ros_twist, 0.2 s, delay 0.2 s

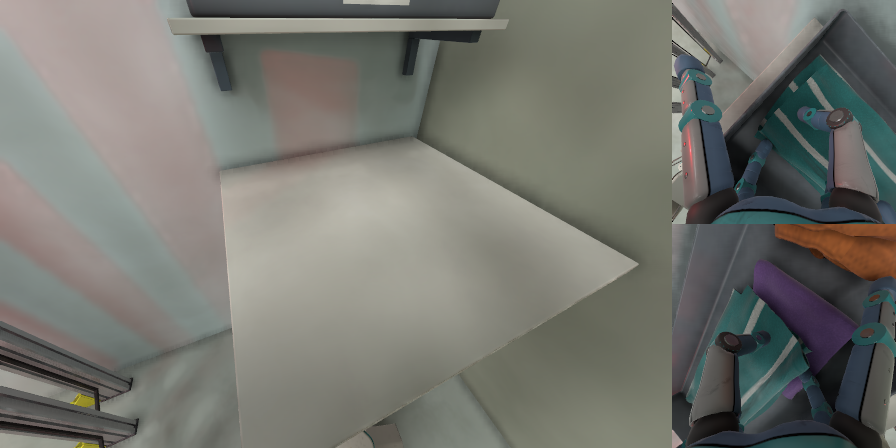R 683 -120 333, 40 12 -91, -91 -8 -42, 45, tips 0 -29 123, 96 0 109, 0 29 123, -96 0 109. L 616 103 336, 35 31 -88, 88 21 43, 45, tips 0 29 123, 94 0 110, 0 -29 123, -92 0 112. Base. Head -6 42. Camera 160 -9 297, 74 -8 -67, -10 -99 0

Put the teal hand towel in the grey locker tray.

right_twist: {linear: {x: -0.006, y: -0.006, z: 0.003}, angular: {x: 0.00, y: 0.00, z: 0.00}}
right_gripper: {position: 0.045}
right_thumb: {thumb_x: 0.000, thumb_y: 0.000, thumb_z: 0.000}
right_index: {index_x: 0.000, index_y: 0.000, index_z: 0.000}
right_middle: {middle_x: 0.000, middle_y: 0.000, middle_z: 0.000}
right_ring: {ring_x: 0.000, ring_y: 0.000, ring_z: 0.000}
left_twist: {linear: {x: -0.006, y: 0.001, z: 0.002}, angular: {x: 0.00, y: 0.00, z: 0.00}}
left_gripper: {position: 0.045}
left_thumb: {thumb_x: 0.000, thumb_y: 0.000, thumb_z: 0.000}
left_index: {index_x: 0.000, index_y: 0.000, index_z: 0.000}
left_middle: {middle_x: 0.000, middle_y: 0.000, middle_z: 0.000}
left_ring: {ring_x: -0.008, ring_y: 0.000, ring_z: -0.008}
cmd_vel: {linear: {x: 0.000, y: 0.000}, angular: {z: 0.00}}
head: {pan: 0.00, tilt: 0.00}
